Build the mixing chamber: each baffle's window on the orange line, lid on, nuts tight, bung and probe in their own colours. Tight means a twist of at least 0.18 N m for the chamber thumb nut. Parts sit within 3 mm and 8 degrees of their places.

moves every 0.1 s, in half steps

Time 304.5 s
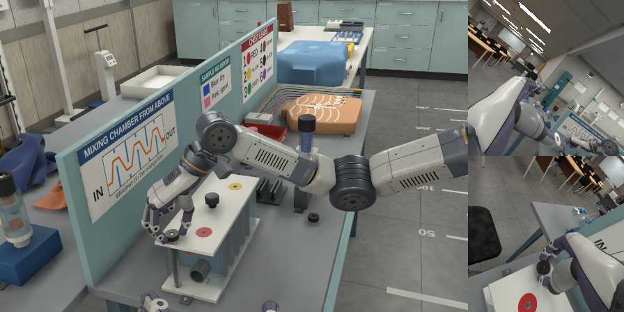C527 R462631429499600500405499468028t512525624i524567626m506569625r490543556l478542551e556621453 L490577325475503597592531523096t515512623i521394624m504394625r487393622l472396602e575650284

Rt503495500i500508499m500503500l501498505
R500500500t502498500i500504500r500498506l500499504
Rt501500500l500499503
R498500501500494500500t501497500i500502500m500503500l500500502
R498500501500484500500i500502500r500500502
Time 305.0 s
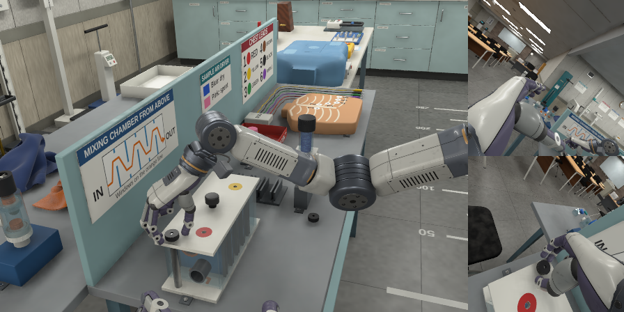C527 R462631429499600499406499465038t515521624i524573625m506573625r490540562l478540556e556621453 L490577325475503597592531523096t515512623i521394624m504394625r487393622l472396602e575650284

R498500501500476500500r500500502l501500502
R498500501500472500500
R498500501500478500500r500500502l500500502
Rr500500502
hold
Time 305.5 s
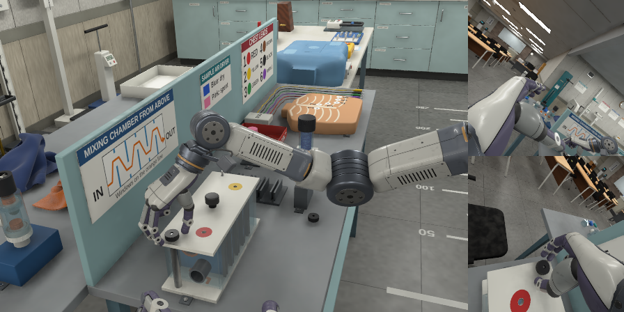C527 R462632429499600499413499450041t515519624i524574625m506575625r490540565l478540559e555618454 L490577325475503597592531523096t515512623i521394624m504394625r487393622l472396602e575650284

hold
Rt500504500i500495500m500495500l501499501
R503500500
Rt500504500i500495500m500495500
Rt500503500i500495500m500495500
Rt500503500i500495500m500495500
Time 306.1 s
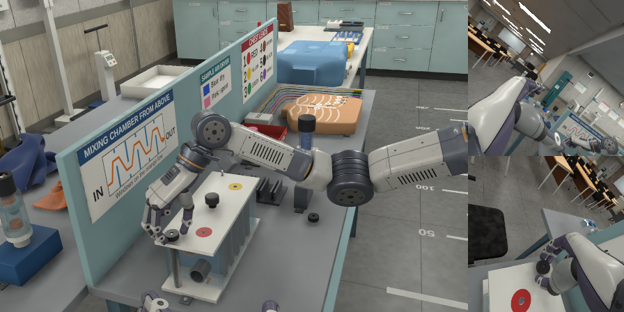C527 R462631429499600499413499450029t515524624i524567626m506567625r491540566l479539560e555619454 L490577325475503597592531523096t515512623i521394624m504394625r487393622l472396602e575650284

Rt500503500i500494500m500495500
Rt500503500i500494500m500495500
Rt500503501i500499500m500501500
Rt500503500i500501499
Rt500503499i499495499m500496499
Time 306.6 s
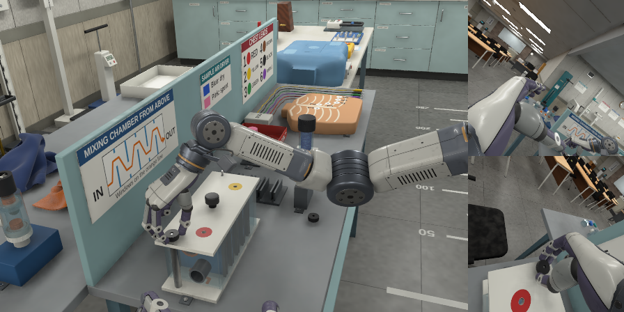C527 R462631429499600499413499450023t515527624i524565626m506566626r491540566l479539560e555618454 L490577325475503597592531523096t515512623i521394624m504394625r487393622l472396602e575650284

Rt501514496i498488497m500490497r500500498l500501498
Rt502519494i498485496m500487496r500500497l500500497
Rt502521493i498485495m500488495l501500497
Rt503524491i498485494m499487494r500500497l501500497
R501500502500502500500t503527490i497484494m499486494r499500497
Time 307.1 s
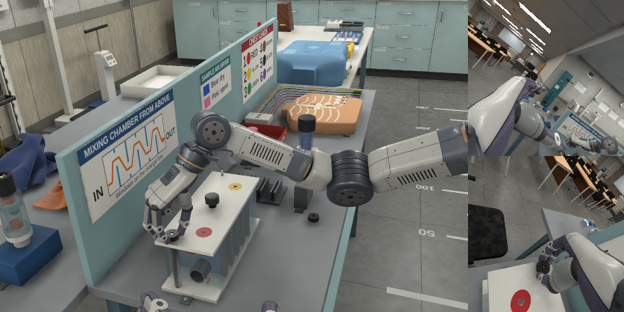C527 R462632429499600499413499451019t515529624i525562625m506563625r491540562l479539556e555618454 L490577325475503597592531523096t515512623i521394624m504394625r487393622l472396602e575650284

Rl500500498
R501500502500504500500r500500497l500500498
R501500502500506500500l500500498
R501500502500506500500
R501500502500508500500r500501498l500501498
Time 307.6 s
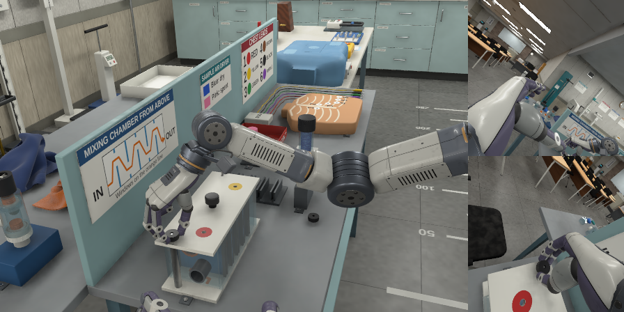C527 R462632429499600499411498454019t514529624i525562625m506563625r491540559l479539553e555619454 L490577324475503597592531523096t515512623i521394624m504394625r487393622l472396602e575650284

R501500502500512500500
R501500502500520500500
R501500502500526500500r499501499l500501499
R500500503500532500500
R500500503500534500500
